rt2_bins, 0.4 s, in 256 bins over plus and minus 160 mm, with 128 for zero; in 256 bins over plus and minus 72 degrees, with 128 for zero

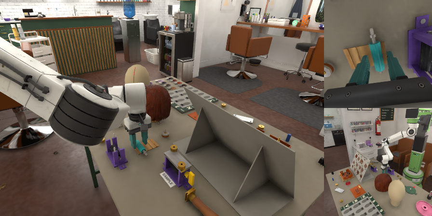R 744 -91 35, 0 0 -100, -98 17 0, 40. Base. Camera 389 -614 550, 59 64 -49, 74 -68 1

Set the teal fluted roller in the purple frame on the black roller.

0 128 128 117 128 128 128 147 128 128 128
